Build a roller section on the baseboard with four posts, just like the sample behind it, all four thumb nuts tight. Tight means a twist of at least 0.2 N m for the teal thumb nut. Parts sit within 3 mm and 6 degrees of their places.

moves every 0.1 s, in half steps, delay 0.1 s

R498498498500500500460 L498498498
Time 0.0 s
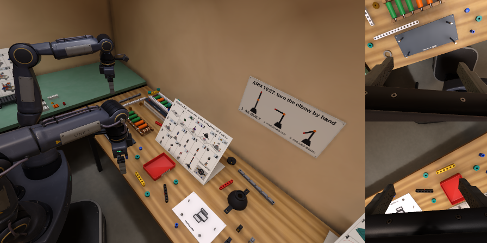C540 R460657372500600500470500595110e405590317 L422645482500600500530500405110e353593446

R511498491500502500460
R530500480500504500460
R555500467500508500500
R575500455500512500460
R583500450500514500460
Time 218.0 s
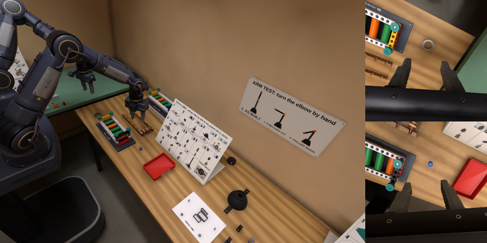C540 R460676455500600500595500468050e409569420 L375676513500600500412500548050e311571511

done
